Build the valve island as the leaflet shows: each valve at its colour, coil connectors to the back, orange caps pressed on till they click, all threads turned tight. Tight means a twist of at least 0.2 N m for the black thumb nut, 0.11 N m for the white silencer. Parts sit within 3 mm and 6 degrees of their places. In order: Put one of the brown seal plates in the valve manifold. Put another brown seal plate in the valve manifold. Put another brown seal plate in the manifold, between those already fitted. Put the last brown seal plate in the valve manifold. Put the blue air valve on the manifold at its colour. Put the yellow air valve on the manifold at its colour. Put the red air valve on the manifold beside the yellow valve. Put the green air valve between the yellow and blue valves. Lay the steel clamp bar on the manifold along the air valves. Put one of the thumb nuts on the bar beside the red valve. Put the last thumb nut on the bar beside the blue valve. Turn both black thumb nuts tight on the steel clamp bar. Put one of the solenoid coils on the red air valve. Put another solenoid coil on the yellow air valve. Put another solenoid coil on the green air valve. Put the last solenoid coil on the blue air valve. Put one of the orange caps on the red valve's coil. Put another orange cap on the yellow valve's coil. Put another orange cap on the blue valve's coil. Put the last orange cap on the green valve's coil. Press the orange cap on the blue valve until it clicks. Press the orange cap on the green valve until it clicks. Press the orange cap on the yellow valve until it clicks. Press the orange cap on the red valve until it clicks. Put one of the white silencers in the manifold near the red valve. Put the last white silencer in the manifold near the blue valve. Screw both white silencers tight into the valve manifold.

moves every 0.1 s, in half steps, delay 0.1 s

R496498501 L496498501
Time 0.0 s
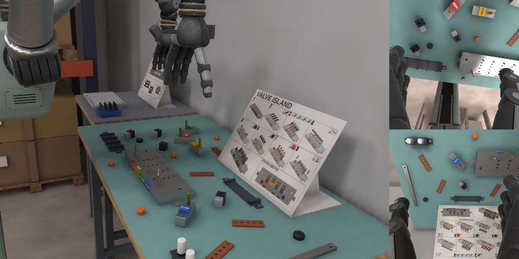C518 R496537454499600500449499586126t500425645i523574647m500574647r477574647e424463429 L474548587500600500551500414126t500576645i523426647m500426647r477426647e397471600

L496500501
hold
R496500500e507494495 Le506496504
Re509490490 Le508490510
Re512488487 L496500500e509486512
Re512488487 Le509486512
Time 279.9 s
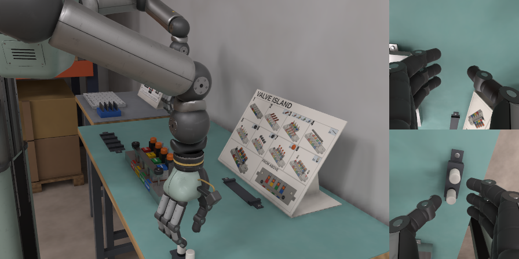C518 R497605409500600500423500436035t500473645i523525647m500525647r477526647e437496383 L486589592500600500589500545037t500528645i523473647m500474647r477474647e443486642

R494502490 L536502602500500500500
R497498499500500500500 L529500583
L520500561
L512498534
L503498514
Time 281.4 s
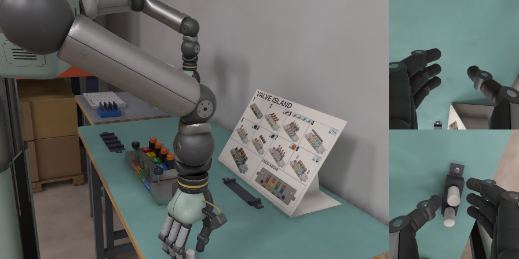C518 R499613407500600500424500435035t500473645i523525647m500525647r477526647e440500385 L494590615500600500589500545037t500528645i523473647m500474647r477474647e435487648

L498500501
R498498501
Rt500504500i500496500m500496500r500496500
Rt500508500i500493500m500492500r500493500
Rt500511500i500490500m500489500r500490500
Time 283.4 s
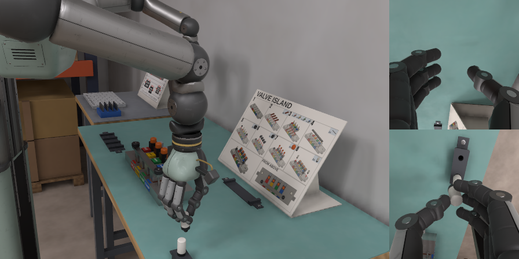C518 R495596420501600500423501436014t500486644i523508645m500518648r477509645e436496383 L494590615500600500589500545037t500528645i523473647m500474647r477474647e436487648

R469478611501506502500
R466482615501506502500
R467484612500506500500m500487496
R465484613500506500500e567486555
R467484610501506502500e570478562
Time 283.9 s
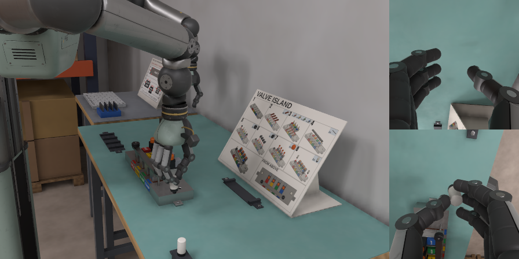C518 R487591451501600499420500441014t500486644i523508645m500518648r477509645e449493391 L494590615500600500589500545037t500528645i523473647m500474647r477474647e436487648

R468484614501506502500e574470578
R467486612500506500500e571474586
R467484610500506500500e565482586
R467482612502506499500e560470597
R467484610502506499500e554470608
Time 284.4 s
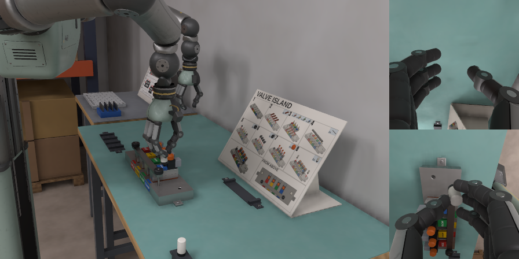C518 R478587482500600499416500445014t500486644i523508645m500518648r477509645e468487412 L494590615500600500589500545037t500528645i523473647m500474647r477474647e436487648

R468484608501506502500e545484607
R468482610501506502500t500507498m500486495e538490610
R468482610502506499500e526472619
R468484608502504499500e516472616
R466484608500504500500e510490617
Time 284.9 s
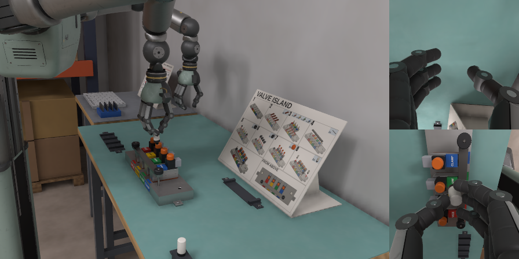C518 R469582513501600499413500450014t500486645i523508645m500517648r477509645e479479444 L494590615500600500589500545037t500528645i523473647m500474647r477474647e436486648

R466484608500506500500e503498611
R467490610503506501500e496500607
R468498608503506501500e489512608
R469518601502506499500e486528605
R471546594502506499500e481540603
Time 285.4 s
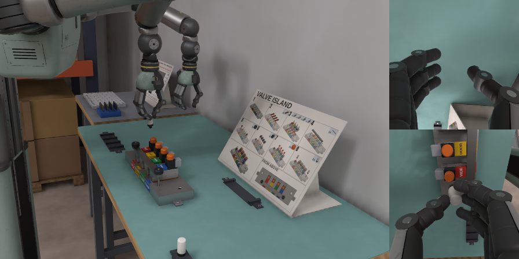C518 R461581543500600499411500455014t500486645i523508645m500517648r477509645e479478475 L494590615500600500589500545037t500528645i523473647m500474647r477474647e436487648

R479570571e481552583
R486586545e488568556
R493580520502502499500e493572531
R497564503
R499538496
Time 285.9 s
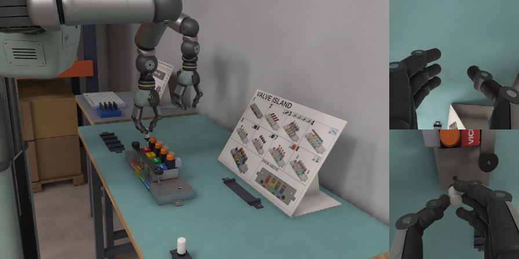C518 R456601558500600499410499457014t500486645i523508645m500517648r477509645e476493495 L494590615500600500589500545037t500528645i523473647m500474647r477474647e436486647

R499514496
hold
R497498499
hold
hold
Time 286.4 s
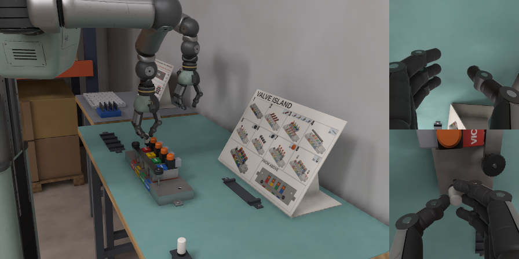C518 R456604558500600500410500457014t500486645i523508645m500517648r477509645e475497495 L494590615500600500589500545037t500528645i523473647m500474647r477474647e436487648

hold
R500498494
hold
Ri500499500m500485495r500499500
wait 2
R499504498499500503500
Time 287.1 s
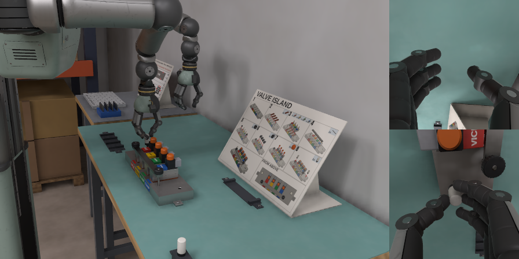C518 R456604558500600500410500457014t500486645i523508645m500517648r477508645e476497495 L494590615500600500589500545037t500528645i523473647m500474647r477474647e436487648

R497508499497500503500
R497508499498500505500
R497508499498500505500
R497508497498500505500
R499508496498500505500
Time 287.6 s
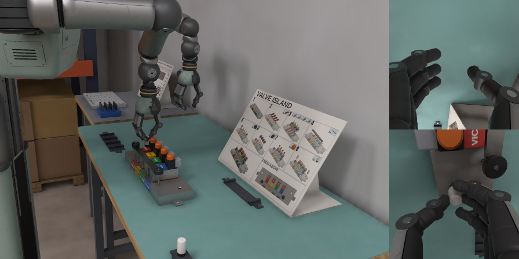C518 R456606558496600498410496457014t500486645i523507645m500517648r477508645e475499496 L494590615500600500589500545037t500528645i523473647m500474647r477474647e436487648

R499510498
R497510499
R497510497
R497510497
hold
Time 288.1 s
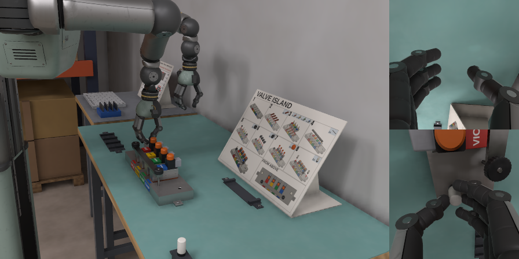C518 R456609558494600497410493457014t500486645i523507645m500517648r477508645e475501496 L494590615500600500589500545037t500528645i523473647m500474647r477474647e436487648

hold
hold
R499502496499542496500
R499502496498584494500
R498502494497600493500
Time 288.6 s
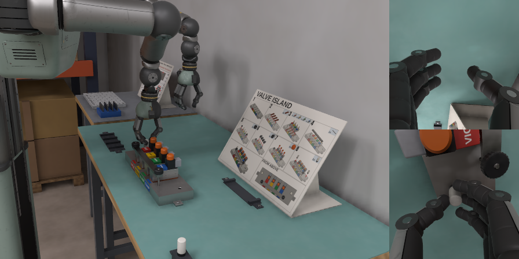C518 R456610558495600497403495478013t500486645i523507645m500517648r477508645e475503496 L494590615500600500589500545037t500528645i523473647m500474647r477474647e436487648

R498502494497602493500
R498502494500604494500
R498502494500602494500e501514491
R498502494500600494500e499502498
R498502494500602496500e500498500
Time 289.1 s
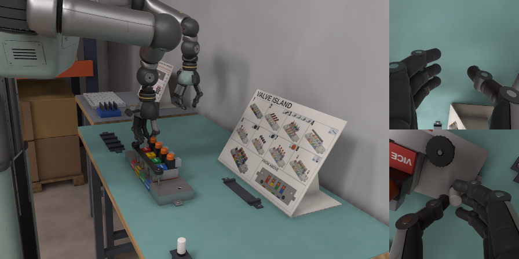C518 R456610557499600499425500567014t500485645i523507645m500517647r477508645e476510492 L494590615500600500589500545037t500528645i523473647m500474647r477474647e436487648

R498502494501602497500e501498497
R498502494499596498500e500498500
R498500494500560500500
R499500496500522500500
hold
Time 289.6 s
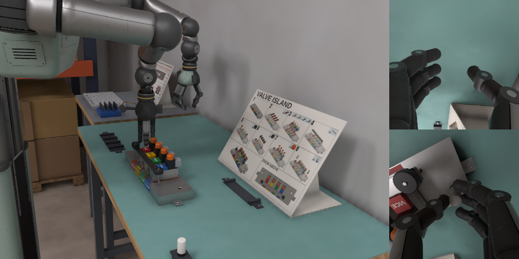C518 R456610557500600500489500599014t500485645i523507645m500517647r477508645e476510492 L494590615500600500589500545037t500528645i523473647m500474647r477474647e436487647

hold
Rt500506498m500489496 Lt500498500i500502500m500502500r500502500
Rt500502499m500496499 Lm500501500
Rt500499500m500501500 Lt500490498i500505499m500505499r500505499
Ri500501500r500501500 Lt500498500i500502500m500502500r500502500
Rt500499500i500502500r500502500 Lt500494498i500504499m500504499r500504499
R499496496t500499500m500501500 Lt500502500i500500501m500500501r500500501
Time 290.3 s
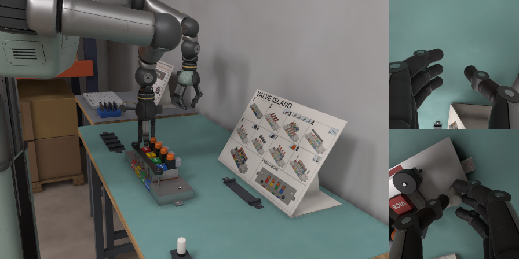C518 R456610557500600500490500599017t500484645i523507645m500518648r477508645e476510492 L494590615500600500589500545028t500523644i523477646m500477646r477477646e436486647

R499480496t500497500i500504500m500502500r500504500 Lr500499500
R498458494t500494500i500509501m500506499r500508501e504456505 Lt500503501i500499500
R501434480500494500500t500491499i500513501m500508498r500512501e510422494
R508420460500484500500t500491499i500513501m500507499r500512501e515402468
R515430429500472500500m500503500r500509501e520416436
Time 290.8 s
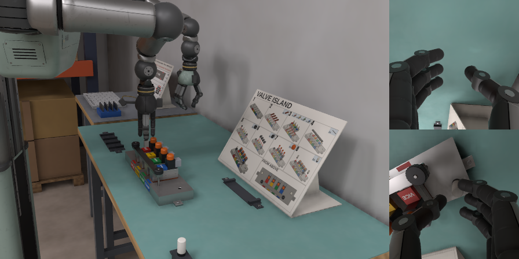C518 R456602555500600500488500599027t500479645i523516646m500524647r477516646e477501491 L494590615500600500589500545030t500524644i523477647m500477647r477477646e436486648

R521450401500462500500m500499500e519438413
R523474390500458500500
R527490386500456500500m500499500
R526502386498456501500
R525506384498456501500
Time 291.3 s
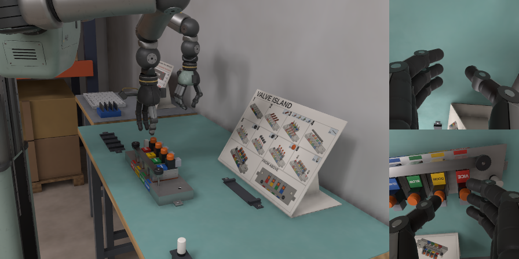C518 R462590530501600500455500589035t500473645i523525646m500526646r477525646e482485467 L494590615500600500589500545030t500525645i523477646m500477647r477477646e436487647

R524508387498456501500
R523510385500456500500
R526510386500456500500
R527510384500454500500
R525510384498454501500
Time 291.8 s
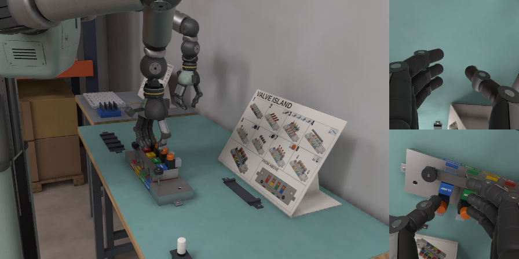C518 R470593499500600500423500563036t500473645i523525646m500526647r477525646e478484435 L494590615500600500589500545030t500525645i523477646m500477647r477477646e435487648

R524510387497456499500
R524508389499456498500e441520396
R524508387500456500500e433526398
R525510384500456500500e430522412
R527510384499454498500e423530416
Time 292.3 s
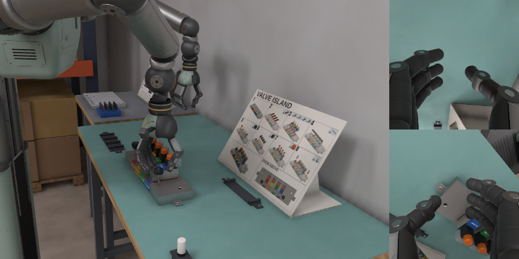C518 R478596468500600500403500526036t500473645i523525646m500526647r477525646e463487405 L494590615500600500589500545030t500525645i523477646m500477647r477477646e435486648

R526510386499454498500e428528432
R524508387497454499500
R524508389497454499500
R524510387500456500500e441522461
R523510396500458500500
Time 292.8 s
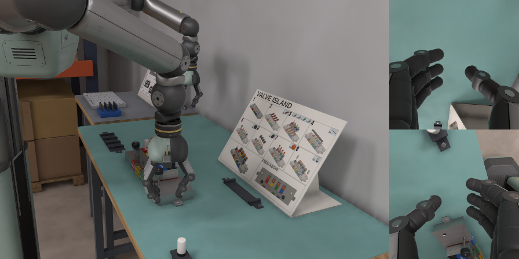C518 R485599436500600500401500483036t500473645i523525646m500526647r477525646e442492387 L494590615500600500589500545030t500525645i523477646m500477647r477477646e436486648

R519516406497462499500
R514524438499474498500
R507530469499488498500e502520499
R502520488497494499500
hold
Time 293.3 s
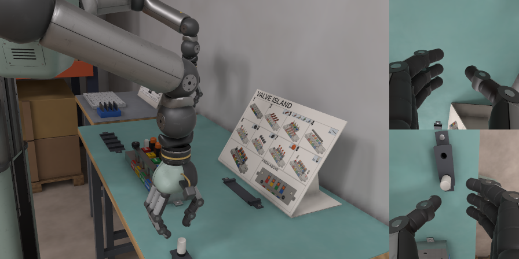C518 R491605416500600500410500457036t500473645i523525646m500526647r477525646e434497382 L494590615500600500589500545030t500525645i523477646m500477647r477477646e436487648

hold
hold
hold
hold
R497498503
R498498505
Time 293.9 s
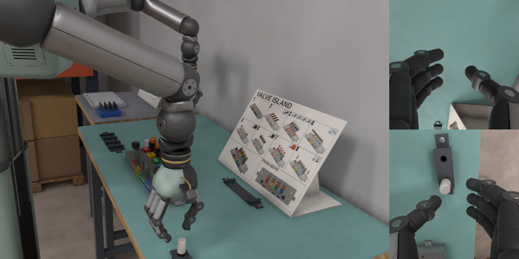C518 R491605416500600499410500456036t500473645i523525646m500526647r477525646e434498382 L494590615500600500589500545030t500525645i523477646m500477647r477477646e436487648

hold
hold
hold
R512514504500502500500
R524528506
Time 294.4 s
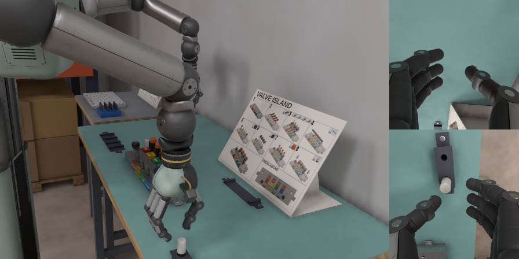C518 R491606416500600499410500456036t500473645i523525646m500526647r477525646e435498382 L494590615500600500589500545030t500525645i523477646m500477647r477477646e436487648

R519536503
R504534500
R498520501
hold
hold
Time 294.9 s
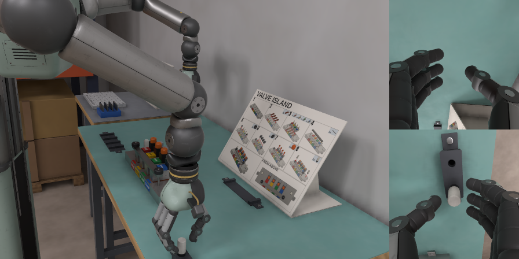C518 R494614417500600500410500457036t500473645i523525646m500526647r477525646e440500385 L494590615500600500589500545030t500525645i523477646m500477647r477477646e436487648

hold
Rt500501500i500499500m500498500r500499500 L490500487500486500500t500499500i500501500m500502499r500501500
Rt500504500i500496500m500495500r500495500 L479502470500468500500t500498500
Rt500508500i500492500m500492500r500492500 L465504451500448500500t500495499i500502500m500504499r500502500
Rt500511500i500490500m500490500r500489500 L454506434502430499500t500500501i500499500m500500501r500500501
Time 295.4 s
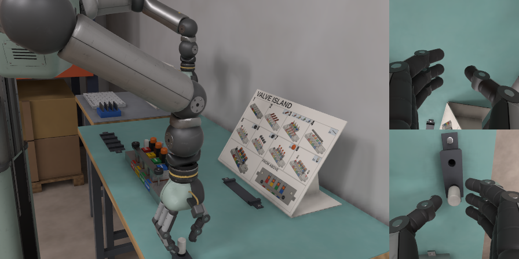C518 R494614417500600500410500457031t500474645i523523646m500523647r477522647e440500385 L491590610500600500581500559028t500524645i523478646m500478646r477477646e436487648

R497496499t500511500i500489500m500489500r500490500 L448506424502418499500t500497499i500502500m500502500r500502500
Rt500504500i500496500m500495500r500495500 L445508416500410500500t500501500i500500501m500499500r500501500e525514481
R498498501t500499500i500496500m500500499r500496500 L442508415500408500500t500501500e530512477
R498498501t500503498i500500499m500497498r500499499 L442508415500408500500e535512473
R498484501t500508497i500498499m500495498r500498499 L445508416500408500500
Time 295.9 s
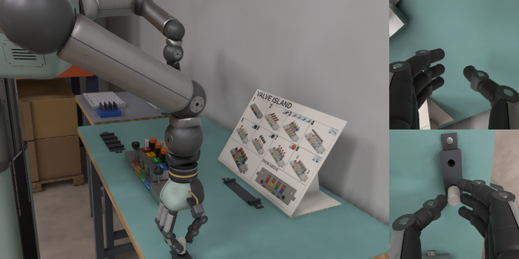C518 R494613417500600500410500457017t500481645i523513646m500516647r477512647e440500385 L477593588500600501514499599026t500523644i523478647m500479646r477479647e440491645

R498468505500498500500t500511496i500497499m500493498r500497498 L445508416499408498500i500500499
R496462523500484500500 L444508419499410498500
R494464545500464500500m500491497r500497499e509494505 L444506419498412501500e548518448
R491476575500442500500t500507498m500489497 L448510424498416501500
R493490600500422500500 L454514432500422500500
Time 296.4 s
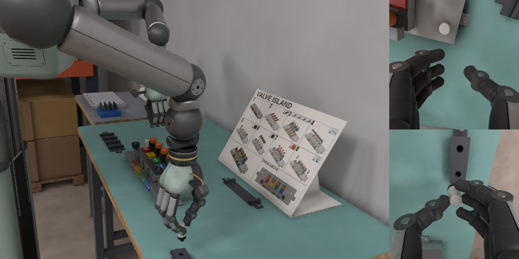C518 R494606424500600500420500440014t500486644i523510645m500517647r477508645e440498385 L463595565500600501435500576027t500523645i523478646m500479646r477479647e452496633

R493494613500412500500e569482548 L466522453500444500500e539502446
R490496616500410500500e572480557 L482530477500470500500e523500467
R490494614500412500500i500499500m500488496r500499500 L493522494e508508488
R488496615500412500500 L494510500
R489494612500412500500 L496500501497500499500
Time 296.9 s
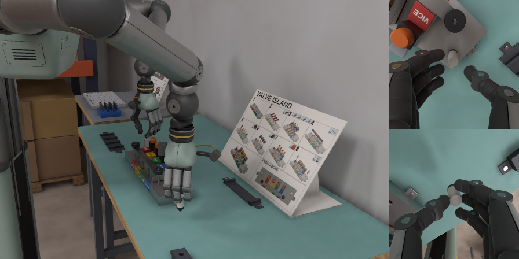C518 R492605454500600500491500400014t500486644i523509645m500517648r477507645e456495398 L457601556500600501413499549027t500523645i523478646m500479646r477479647e460499622

R489496612500412500500
R491496607500416500500
R492496598500422500500
R492496577500440500500e537492571 L498498501
R492496555502458499500e523492553 L498498501
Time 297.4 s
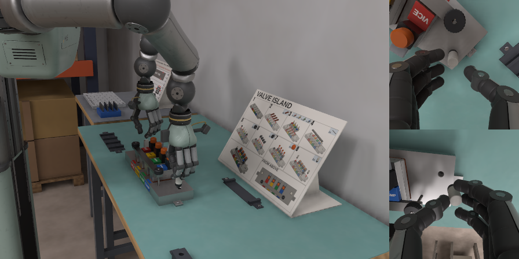C518 R489604483500600499564500423014t500486644i523509645m500517648r477507644e473494419 L457601556500600500413500549027t500523645i523478646m500479646r477479647e460500622

R494498528502476499500
R497498508
hold
hold
hold
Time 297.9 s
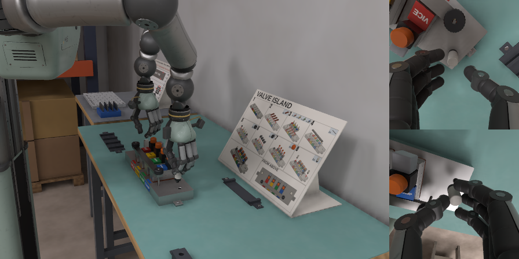C518 R489604488500600500575500434014t500486644i523509645m500517648r477507644e476492426 L457601556500600500413500549027t500523645i523478646m500479646r477479647e460500623

hold
R498502501499490498500 L498504501500488500500
R498506501499478496500i500499500m500487495 L501510502502478499500
R498506501496474495500 L501512502502476499500
R500506500496474495500 L501510502500476500500
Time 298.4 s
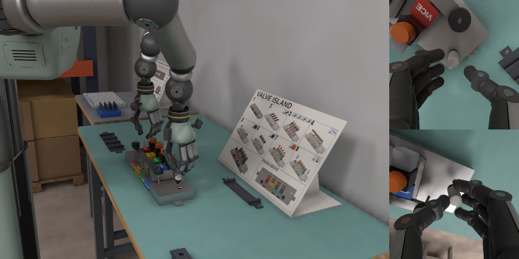C518 R489605488502600499581498442014t500486644i523508645m500517647r477507644e476492427 L457602557500600501408500540027t500523645i523478646m500479646r477479647e460501622

R500506500496474495500 L501510502500476500500
R501506502496474495500 L499512503499476498500
R499506503496476495500 L498516501499486498500
R498506501496478495500 L498520501500496500500
R497508499499486496500 L497520499e502508495
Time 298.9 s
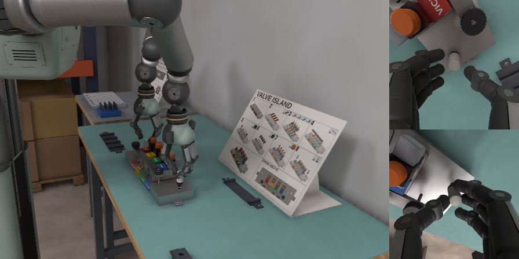C518 R489607488507600496593492463014t500485644i523508645m500517647r477507644e477492430 L458607557500600500403500523027t500523645i523478646m500479646r477479647e459504623

R499510498 L497516499
R499512498
R497512499500500500500
R498504501 L498498501
hold
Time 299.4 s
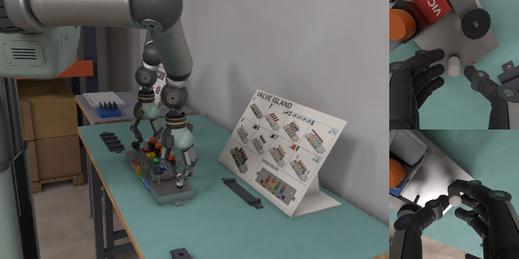C518 R489610488508600496594491467014t500485644i523508645m500516647r477507644e478493431 L457609557500600500403500523027t500523645i523478646m500479646r477479647e459506622

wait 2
Lt500497500i500503500m500503500r500504500
Lt500496500i500504500m500505500r500505500
Li500504500r500505500
Lt500496500i500504500m500505500r500505500
Lt500496500i500504500m500505500r500505500
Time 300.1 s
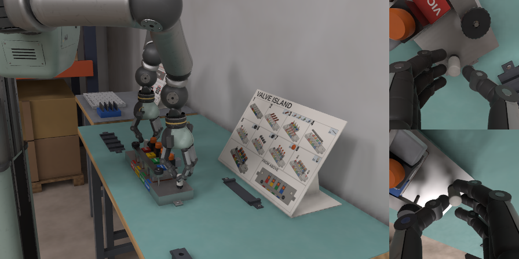C518 R489610488508600496594491467014t500485644i523508645m500516647r477507644e478493431 L457609557500600500403500523020t500520644i523481646m500482646r477483647e459506622

Lt500496500i500504500m500502500r500505500
Lt500501501i500504501m500499500r500505500
Lt500501500i500504500
Li500505500
Lt500495498i500501499m500504499r500502499
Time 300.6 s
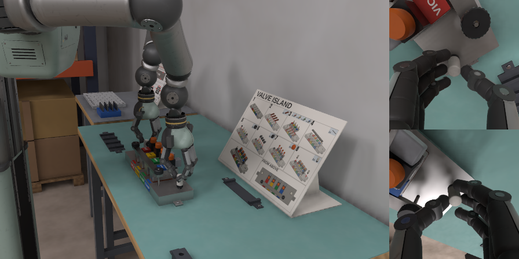C518 R489610488508600496594491467014t500485644i523508645m500516647r477507644e478493431 L457609557500600500403500523018t500518645i523487647m500483647r477490647e459506622

Lt500491497i500502498m500506498r500503498
Lt500488496i500503498m500507498r500504498
R499502498503526501500 L499498498500526500500m500507498
R500502500507574501500 L499498498500574500500t500491497i500501500
R500502500510608503500 L500498500500606500500i500501500m500508498r500502500e505484496
R499502498510616503500 L501498497498614501500m500509497
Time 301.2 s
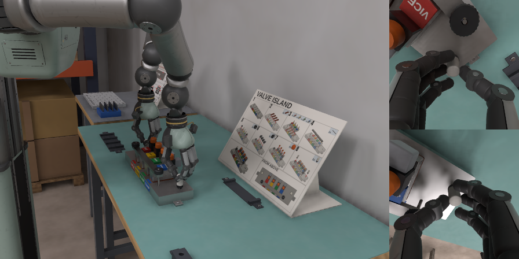C518 R489610488507600497583493444014t500485644i523508645m500516647r477507644e477495430 L457609557500600500412500547014t500515644i523492645m500483647r477494645e460506622

R499502498508618503500 L499500498499616503500e507478491
R499502498507622506500 L499500498500618500500t500491497
R501502497504620505500 L497498499500618500500
R499502498503618503500e496524495 L497498499500618500500i500501500
R499502498503620501500 L497500499500618500500m500510497e509480490
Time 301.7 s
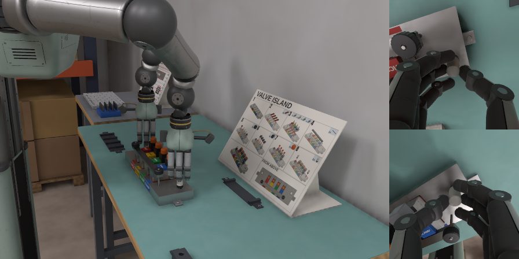C518 R490610488501600499488500401014t500485644i523508645m500516647r477507644e475502425 L458609557500600500502500600014t500515644i523492645m500483647r477495645e461501620

R499502498500620500500 L497500499501618502500
R499502496500620500500 L496498500501616502500
R500502496500620500500 L496500501501616502500e507480486
R499500496500620500500 L496500501500618500500
R499502496499618498500e500506500 L496500501500618500500e496500501
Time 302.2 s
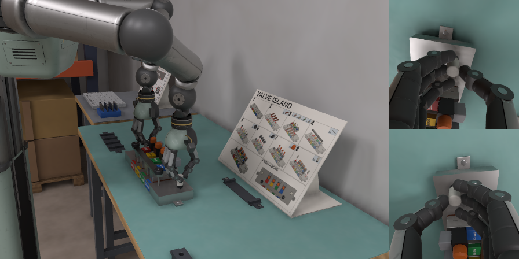C518 R490610488500600500405500468014t500485644i523508645m500516647r477507644e474508423 L458610557500600500591500542014t500515645i523493645m500483647r477495645e463495617

R498500494499620498500e503500501 L494500502500618500500
R498500494500620500500 L495498504501616502500
R498500494500618500500e500500500 L497500503501616502500e500500500
R496500495500620500500e501496504 L497500503500620500500e494510507
R497500497500620500500 L498500505500618500500
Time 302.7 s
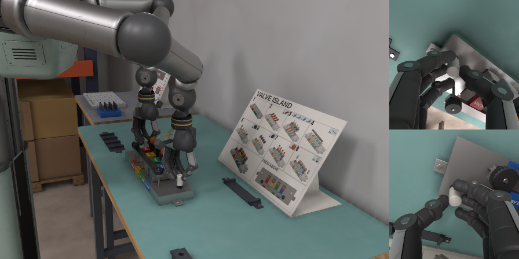C518 R490610488500600500429500571014t500485644i523508645m500516647r477507644e473509422 L458610556500600500579500438014t500515645i523493645m500484647r477495645e463494616

R497500497500618500500e501498502 L498500505500616500500e500498500
R497500497500618500500 L500500504500618500500e498506505
R495500498500618500500e501500502 L500500504500616500500
R495500498500620500500e503494503 L500500504500616500500e504494499
R497500497500616500500 L501500504500616500500e497510508
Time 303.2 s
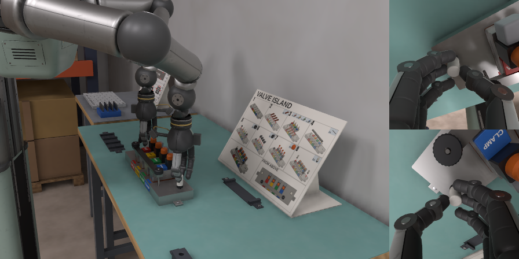C518 R490610488500600500534499594014t500485644i523508645m500517647r477507644e473509422 L457610557500600500478500402014t500515645i523493645m500484647r477495645e463494616

R497498499500616500500 L501500504500616500500
R496498500498618501500 L501500504500616500500
R497500499500592500500e498512501 L501500502500592500500
R497500499500546500500 L501500502500544500500
L503498501499510498500
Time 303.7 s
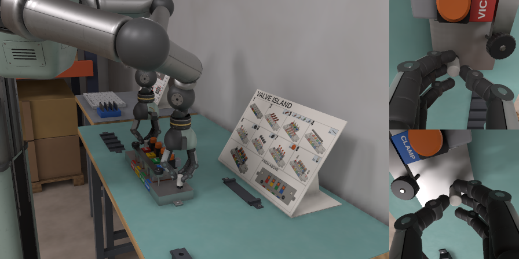C518 R490610488500600500598500519014t500485644i523508645m500517647r477507644e473512422 L457610557500600500405500469014t500515645i523493645m500484647r477495645e464493615

hold
hold
R497498497500498500500t500503499m500493498 Lt500495498m500505499
R497498497500496500500t500499500m500499500 L503500501500496500500t500500499m500501500
R499500496500492500500i500501500m500501500r500501500 L501500502500492500500t500501500i500499500m500499500r500499500
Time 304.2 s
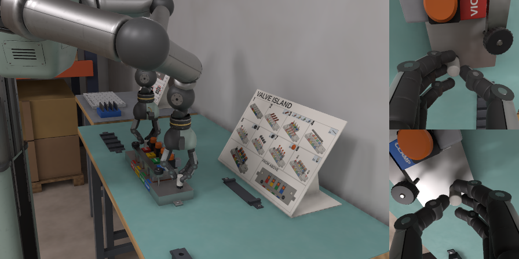C518 R489610488501600500599499514015t500485645i523508645m500517647r477507644e473511421 L457610557500600500404500473015t500516645i523493645m500484647r477495645e464493615

R499500498500480500500t500499500 L500500500500480500500
R498498501500444500500t500499500i500502500r500502500 L500498500502442499500t500500499i500498500m500498500r500498500
R499498503500406500500t500498500i500502500m500501500r500502500 L500498500501404497500t500501500i500498500m500498500r500498500
R499498503498388501500t500495500i500506501m500505500r500506501e508480510 L498500501499386498500t500504500i500494501m500495500r500494501
R498498501498388501500t500494500i500510501m500507499r500511501 L498500501500384500500t500507500i500489501m500494499r500487501
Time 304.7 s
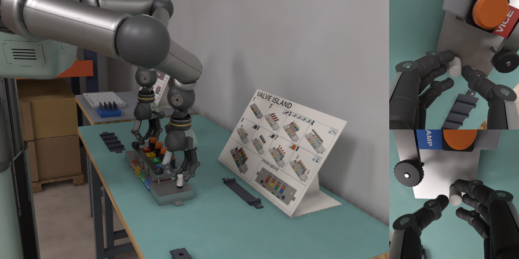C518 R490610488500600500579500562019t500483645i523510645m500519647r477509645e473510421 L458610557500600500431500428020t500519645i523491645m500482647r477493645e463495617

R499496503500386500500i500510501m500505499r500511501 L498500501502384499500i500490501m500496499r500487501e498518505
R498498501500386500500m500501499r500508501e506480510 L497498499502386499500t500503500i500493501m500499500r500490501
R498498501500386500500m500498500 L497498499499384498500t500499500i500496501m500501500
R498498501500386500500i500502500m500497500e508478514 L497500499499382498500t500499500
R498500501500386500500 L496500501502384499500t500499500
